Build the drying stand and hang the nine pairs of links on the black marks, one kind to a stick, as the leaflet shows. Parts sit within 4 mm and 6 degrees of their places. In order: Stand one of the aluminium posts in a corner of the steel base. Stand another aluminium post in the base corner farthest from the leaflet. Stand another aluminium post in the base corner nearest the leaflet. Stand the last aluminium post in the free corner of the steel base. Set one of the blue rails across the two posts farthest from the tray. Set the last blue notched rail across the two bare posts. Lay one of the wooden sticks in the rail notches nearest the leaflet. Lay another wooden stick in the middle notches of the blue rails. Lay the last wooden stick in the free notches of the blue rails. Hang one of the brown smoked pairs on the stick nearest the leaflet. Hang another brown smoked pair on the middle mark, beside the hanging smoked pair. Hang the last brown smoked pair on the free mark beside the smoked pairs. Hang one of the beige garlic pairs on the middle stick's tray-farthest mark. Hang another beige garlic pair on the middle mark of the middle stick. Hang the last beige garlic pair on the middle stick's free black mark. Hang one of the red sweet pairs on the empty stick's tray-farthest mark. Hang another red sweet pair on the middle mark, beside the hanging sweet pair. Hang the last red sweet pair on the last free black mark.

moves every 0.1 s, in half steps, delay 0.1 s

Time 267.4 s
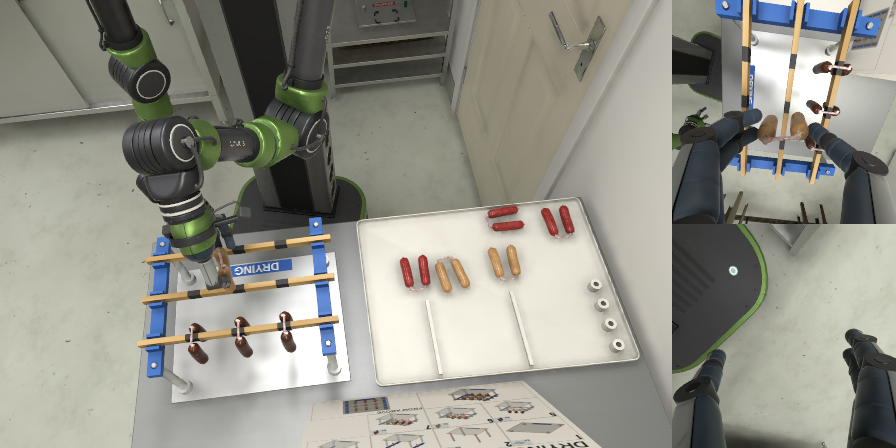C560 R366835451488599488431483430126t500425646i512574647m488574647e380695464 L438686342511599503510502400051t500535646i512468646m488465646e468685413

L432524489500520502500
L458526493500514502500
L480520498
L494510500498504502500
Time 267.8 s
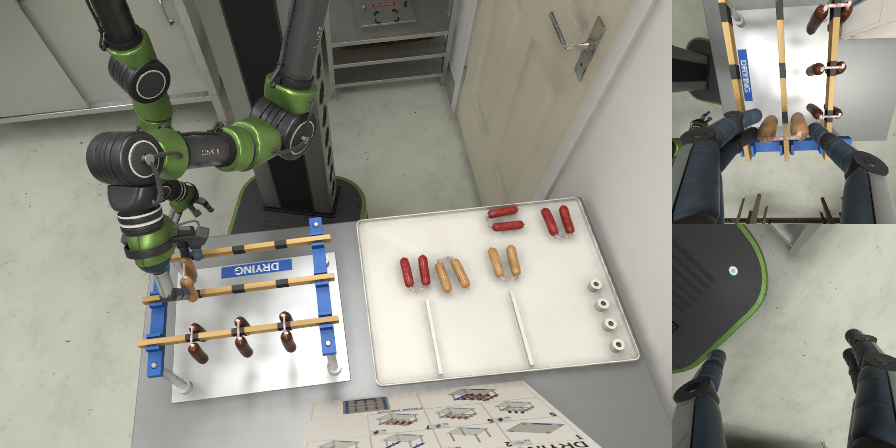C560 R366835451488599488430483430126t500425646i512574647m488574647e380695464 L424690339511599502495502400051t500535646i512468646m488465646e463683412

hold
hold
hold
hold
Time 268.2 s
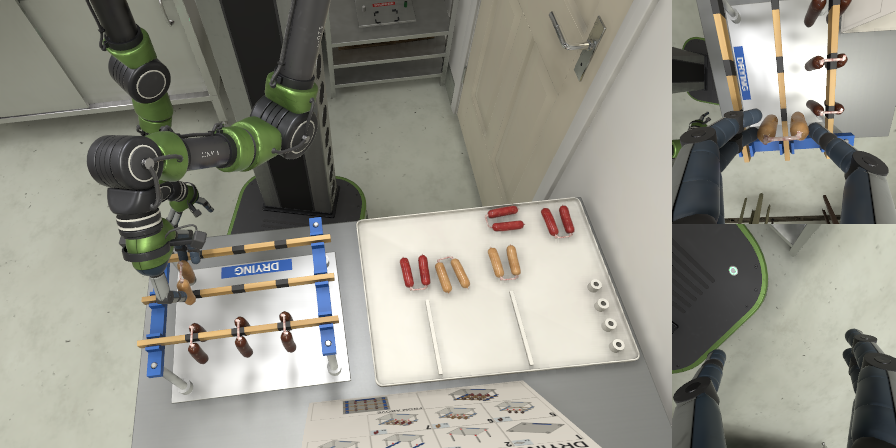C560 R366835451488599488430483430126t500425646i512574647m488574647e380695464 L423691339510599501494501400051t500535646i512468646m488465646e463684412

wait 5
L502498502
hold
hold
L500508500504504492500
L496522498508506486500
L494548498508506486500
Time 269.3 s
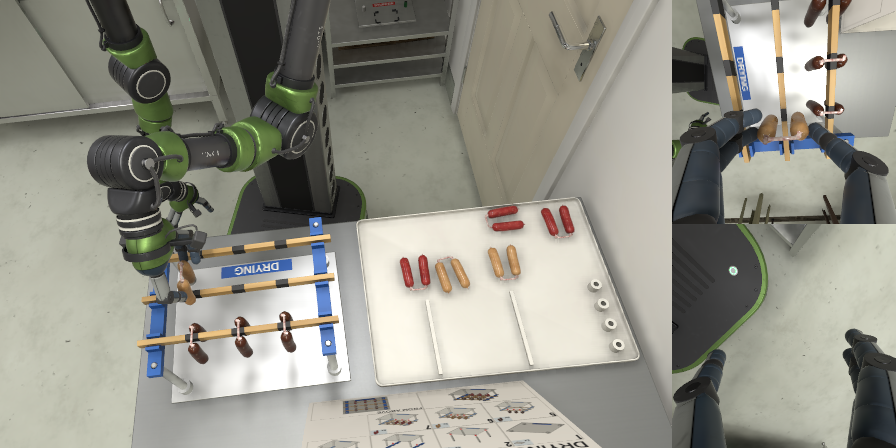C560 R366835451488599488431483430126t500425646i512574647m488574647e380695464 L423691339511599501493502400051t500535646i512468646m488465646e463684412

L496570500504504490500
L500578502
L502574502
L502560502
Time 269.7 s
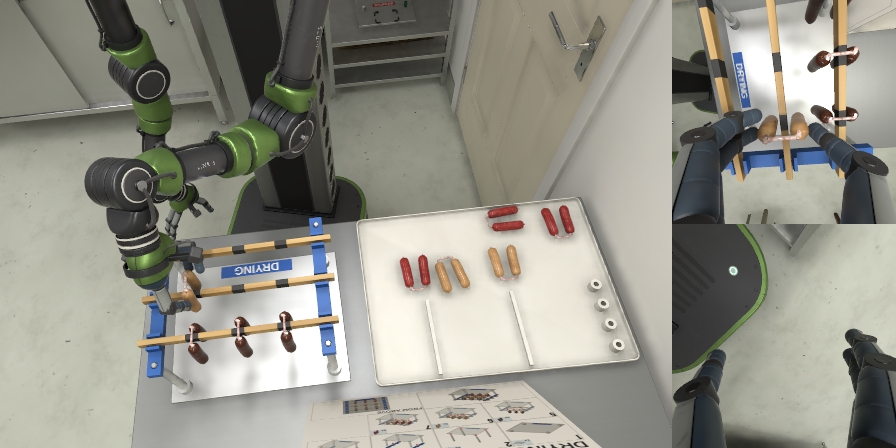C560 R366835451488599488430483430126t500425646i512574647m488574647e380695464 L422700339518598504491506401051t500535646i512468646m488465646e463684414

L502546502
L500534502
L500522502
L500512502
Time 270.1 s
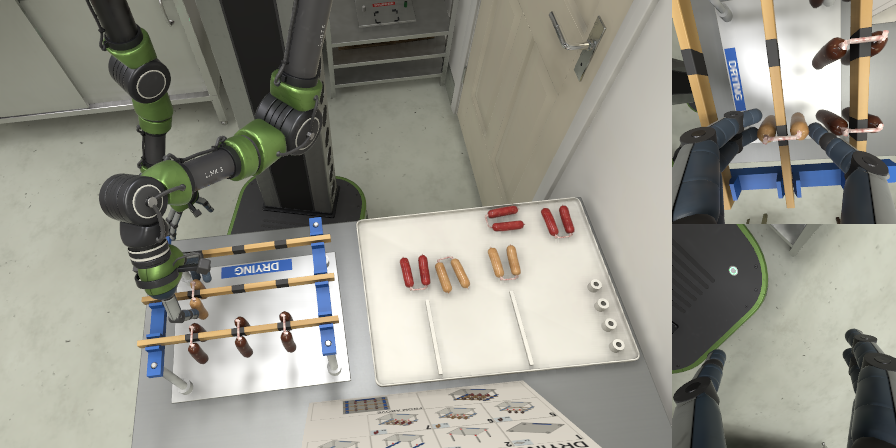C560 R366835451488599488430483430126t500425646i512574647m488574647e380695464 L423711339518598504491506401051t500535646i512468646m488465646e465686416

hold
hold
hold
hold
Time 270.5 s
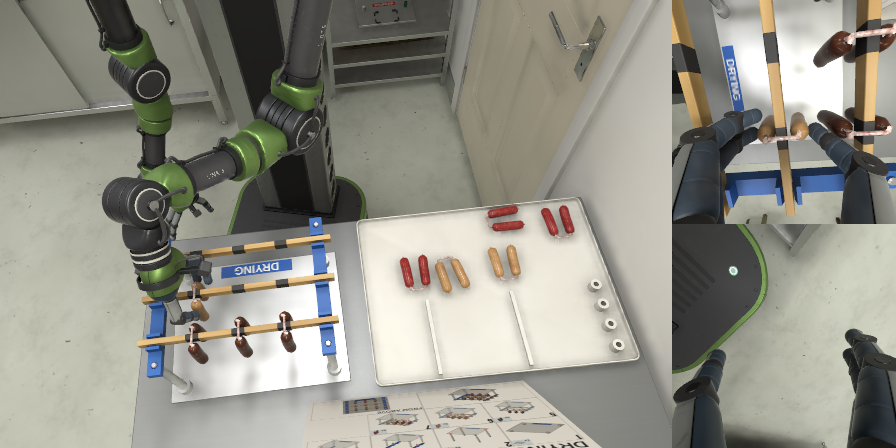C560 R366835451488599488430483430126t500425646i512574647m488574647e380695464 L422713339518598504491506401051t500535646i512468646m488465646e466686417

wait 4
Lt500499500m500501500
Lt500501500m500501500
Lt500502500i500498500m500498500
Lt500503500i500497500m500497500
Lt500503500i500496500m500496500
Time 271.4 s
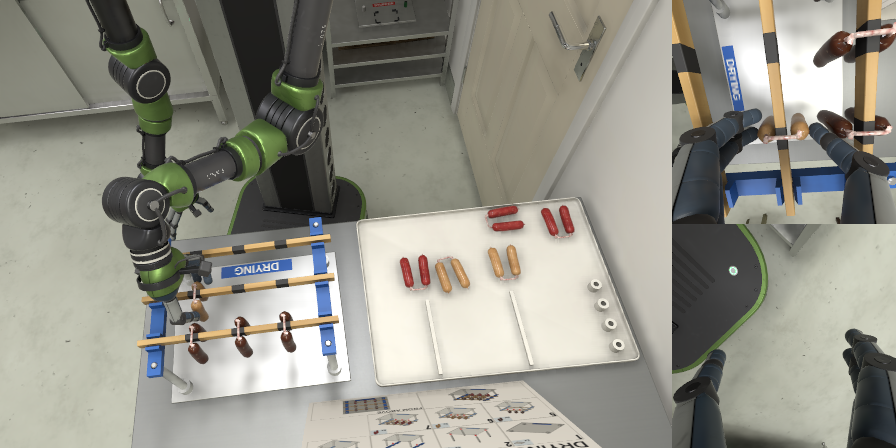C560 R366835451488599488430483430126t500425646i512574647m488574647e380695464 L422713339518598504490506401054t500536646i512467646m488465647e466686417

Li500496500m500498500
Li500496500
hold
L502488502
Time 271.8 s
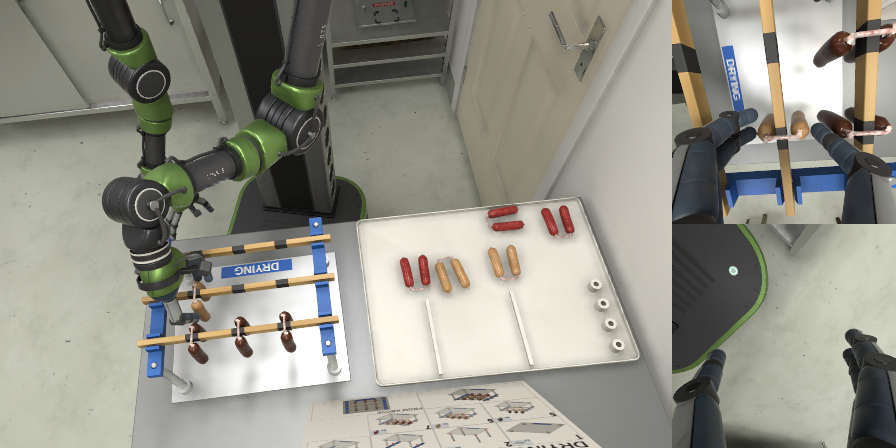C560 R366835451488599488430483430126t500425646i512574647m488574647e380695464 L422713339518598504490506401059t500539646i512463646m488462647e466686417

L502466502
L512438504500496500500
L528416505500490500500
L560408511500480502500
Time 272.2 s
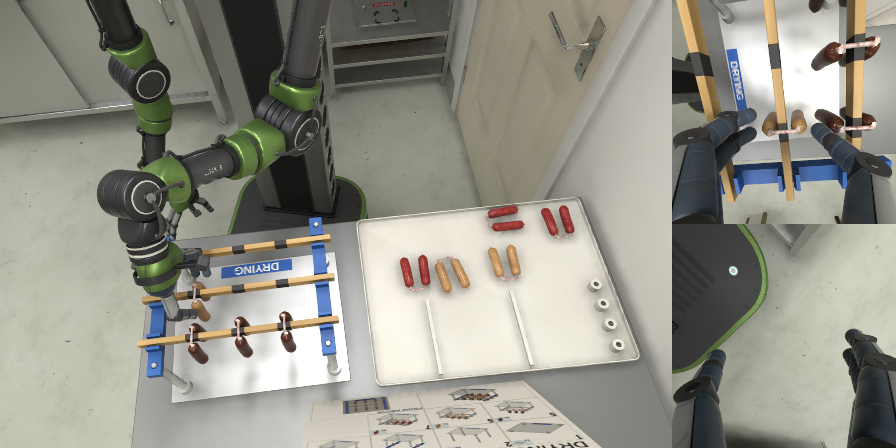C560 R366835451488599488430483430126t500425646i512574647m488574647e380695464 L423708339518598504491506401060t500539646i512462646m488462647e465686416

L594416518500470502500
L625434525500462502500
L641452529500456502500
L649468531500452504500
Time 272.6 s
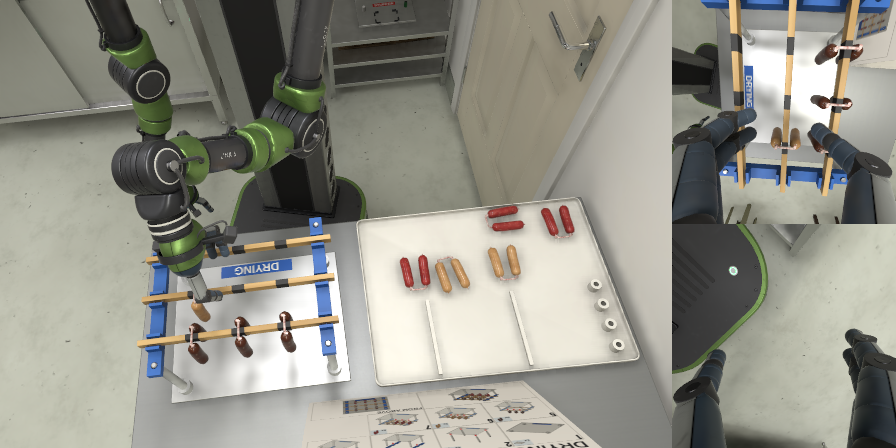C560 R366835451488599488430483430126t500425646i512574647m488574647e380695464 L439693342515599507509505401060t500539646i512462646m488462647e468686414

L651482533498448504500
L653496533498444502500
L651508533498442502500
L651522533498440502500
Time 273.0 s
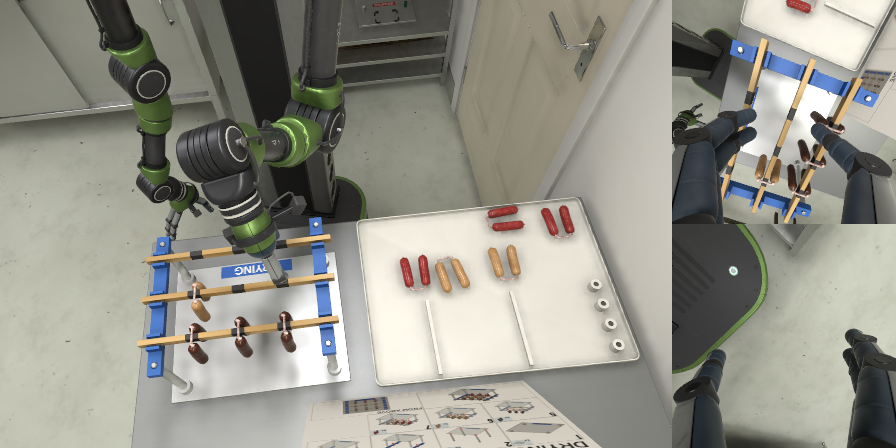C560 R366835451488599488430483430126t500425646i512574647m488574647e380695464 L465690347510599509539505408060t500539646i512462646m488462647e477689418

L647536531496440502500
L643554531496438500500
L635568529496440500500
L625586527496440500500
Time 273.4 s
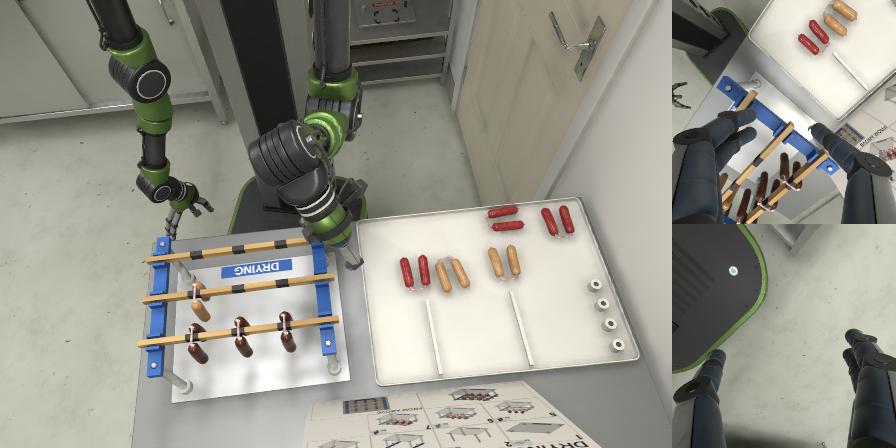C560 R366835451488599488431483430126t500425646i512574647m488574647e380695464 L489696352504599510569504427060t500539646i512462646m488462647e486692426

L613600526494442498500
L597616522494446498500
L578626518494448498500
L560630515496454498500
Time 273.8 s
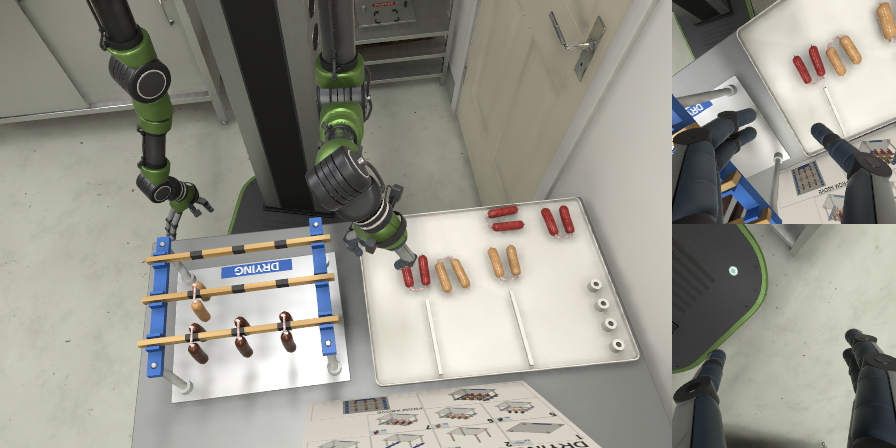C560 R366835451488599488431483430126t500425646i512574647m488574647e380695464 L508714356500600508589503454060t500539646i512462646m488462647e490694437

L542626511496460498500
L528612509496470498500
L516592508496476498500
L508572506498484498500
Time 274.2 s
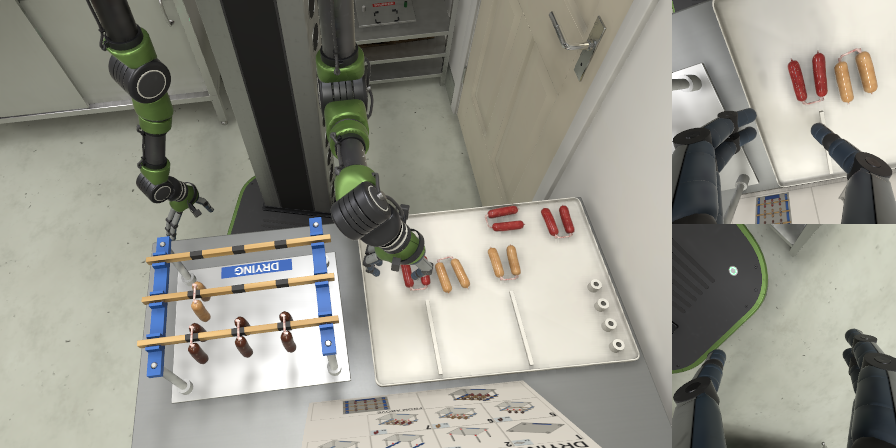C560 R366835451488599488431483430126t500425646i512574647m488574647e380695464 L515734357499600506597502475060t500539646i512462646m488462647e491694442

L504558504498488498500
L502540502498492500500
L502522502
L500508502
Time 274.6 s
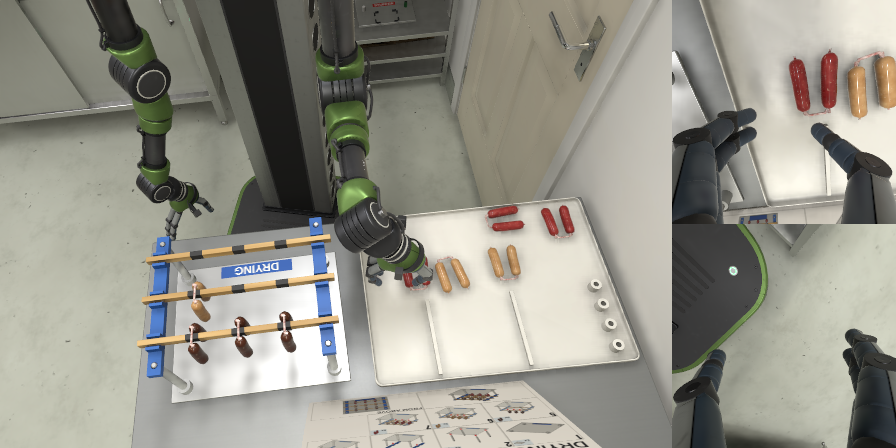C560 R366835451488599488431483430126t500425646i512574647m488574647e380695464 L516744358499600505598502483060t500539646i512462646m488462647e490695444

hold
hold
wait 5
R500496502e500496500 L498494502
R500484502e500486500 L498484502e500486498
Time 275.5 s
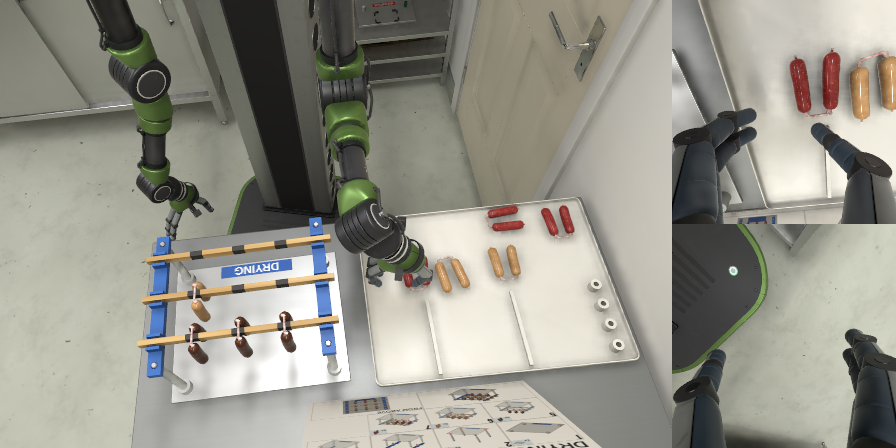C560 R366835451488599488431483430126t500425646i512574647m488574647e380695464 L516745358499600505599502483060t500539646i512462646m488462647e490695444

R500468502e500468500 L500468502e500468498
R500450500e508456508 L500450502e500454498
R500436500e522448520 L500436502e500448496
R500436500e520446520 L500434502e500446498
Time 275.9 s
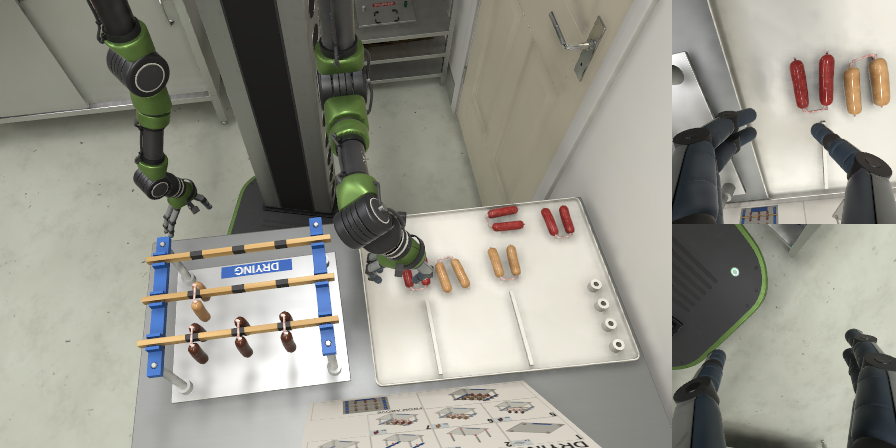C560 R366829451488599488431483430126t500425646i512574647m488574647e380690464 L515739358499600505599502483060t500539646i512462646m488462647e490690444

R502440502e516448514 L500438502e500448498
R500446502e504448504 L500446502e500448498
R500448502e500448500 L500448502e500448498
R500448502e500448500 L500448502e500448498
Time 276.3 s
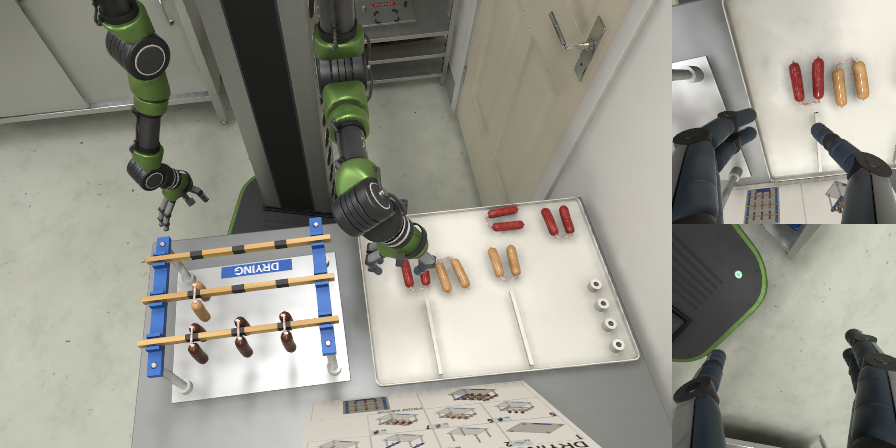C560 R366819451488599488431483430126t500425646i512574647m488574647e383681467 L515729358499600505599502483060t500539646i512462646m488462647e490681444

R500448500e500448500 L500448502e500448498
R500452502e492448492 L500452502e500448498
R500464502e469450473 L500464502e500450500
Re471468475 L500480502
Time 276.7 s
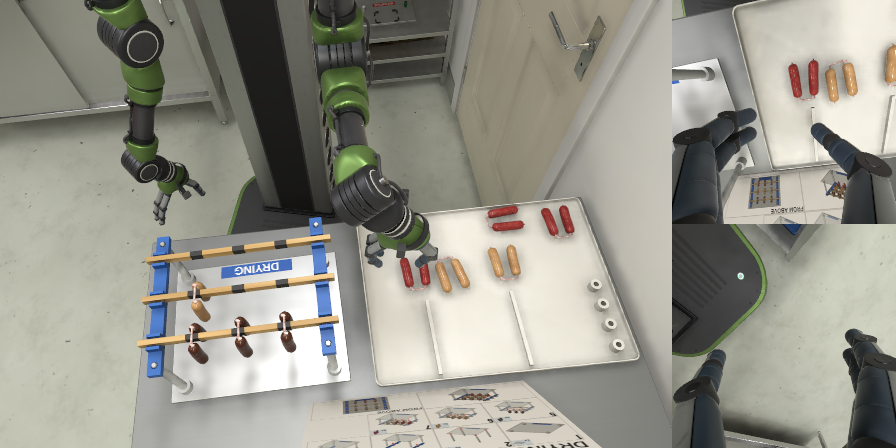C560 R366810451488599488431483430126t500425646i512574647m488574647e383672467 L515720358499600505599502483060t500539646i512462646m488462647e490672444

hold
hold
hold
hold
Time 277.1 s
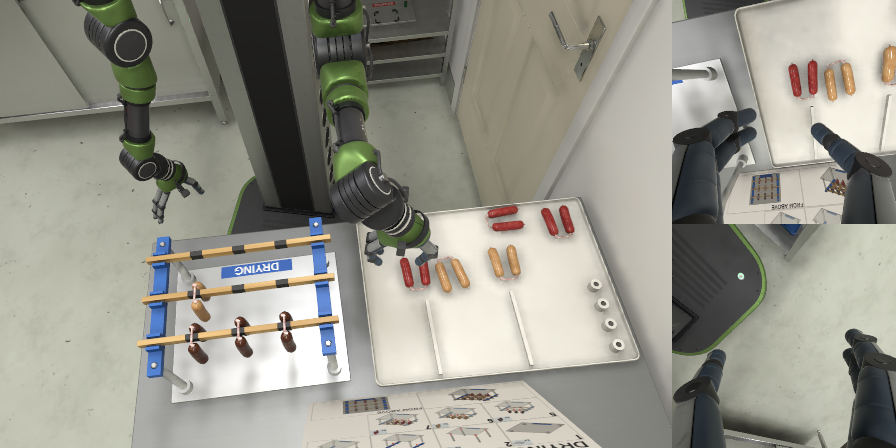C560 R366808451488599488431483430126t500425646i512574647m488574647e379668463 L515719358499600505599502483060t500539646i512462646m488462647e490668444

L516500506500494500500
L534504509500488500500
L556522513498478498500
L572542516496470498500
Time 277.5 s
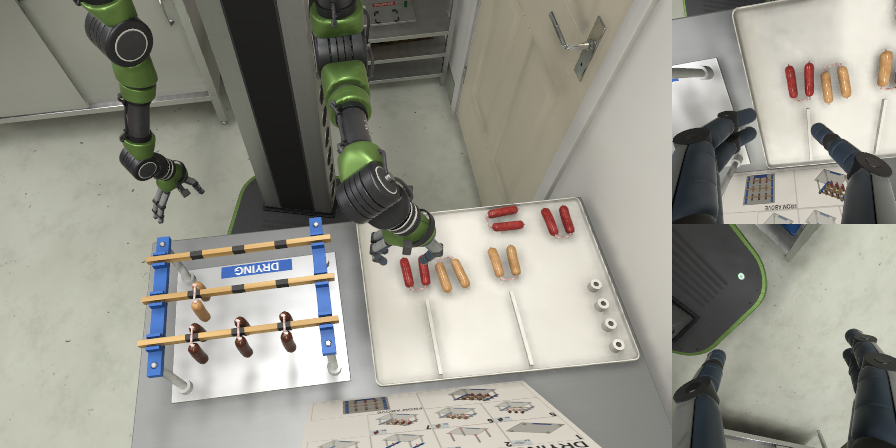C560 R366808451488599488431483430126t500425646i512574647m488574647e380668464 L518719358499600505599502486060t500539646i512462646m488462647e491668444

L582560520496460498500
L589568522496454498500
L584568520496454498500
L576564518496458496500
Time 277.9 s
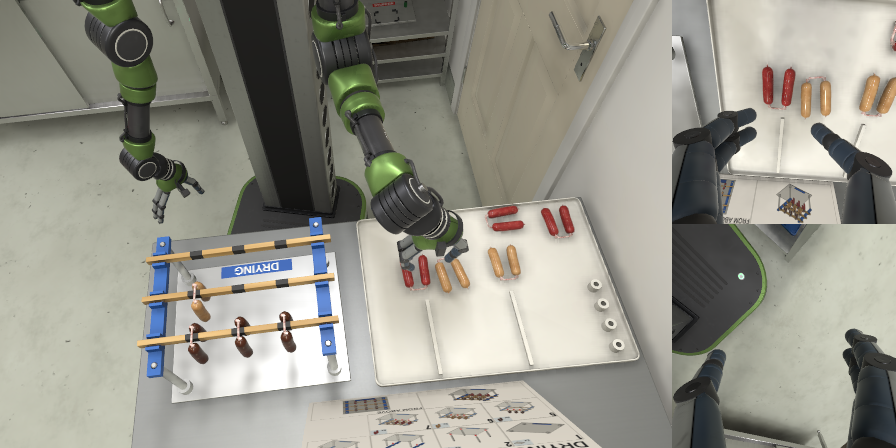C560 R366808451488599488431483430126t500425646i512574647m488574647e380668464 L533729361499600502599501511060t500539646i512462646m488462647e492668441

L562554517496468496500
L550546515498476496500
L538534511498484498500
L528524507500488498500
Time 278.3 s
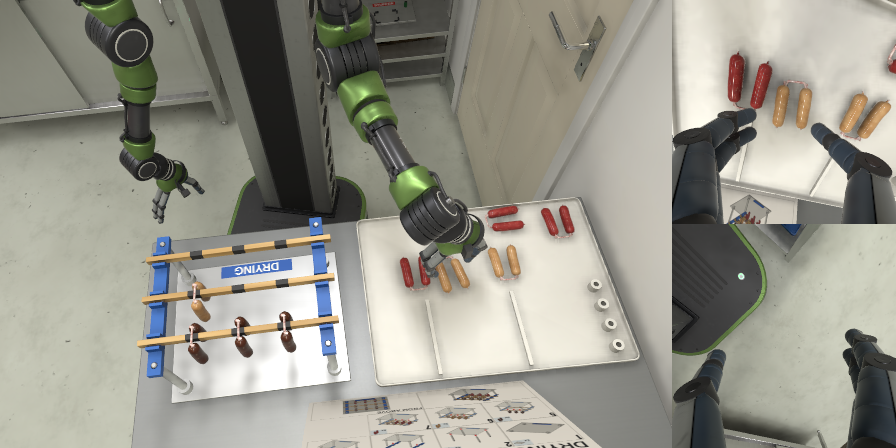C560 R366808451488599488431483430126t500425646i512574647m488574647e380668464 L543738363500600500596500528060t500539646i512462646m488462647e494668437

L516512506
L508504502
hold
L500500502
